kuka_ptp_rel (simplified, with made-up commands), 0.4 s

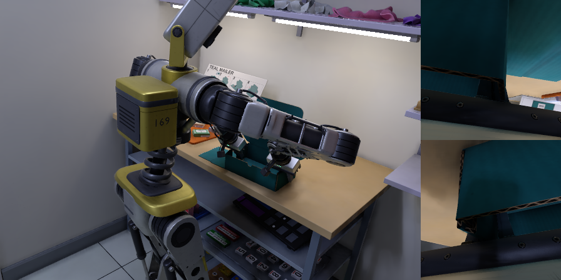R joints 72 41 -106 111 -149 61 -98, 465 -125 27, 54 10 -84, -18 98 0, 19. L joints 73 31 -112 115 -156 80 -70, 435 107 29, 61 8 -79, -12 99 0, 2. Torso joints 453. Base. Camera -516 -812 660, 59 70 -40, 78 -62 8

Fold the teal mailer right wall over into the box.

R: PTP_REL {A1 -0.14, A2 -1.62, A3 -0.76, A4 -1.02, A5 -0.66, A6 2.79, A7 -0.17}
R: GRIP(7.0)
L: PTP_REL {A1 -0.01, A2 -0.03, A3 0.00, A4 -0.12, A5 0.05, A6 -0.09, A7 -0.05}
L: GRIP(0.0)
